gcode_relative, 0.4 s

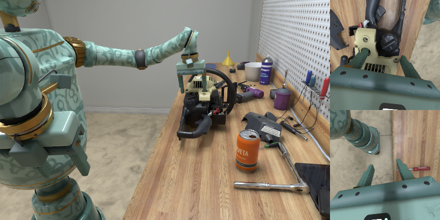R 352 -286 232, -5 33 -94, 98 18 1, 61. L 527 328 166, 9 0 -100, -98 15 -8, 85. Camera 606 -553 475, -21 89 -41, 98 20 -6

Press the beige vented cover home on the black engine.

T2 G91 G1 X-1.4 Y-0.3 Z-17.4 A-0.6 B-0.4 C0.8 S70.0
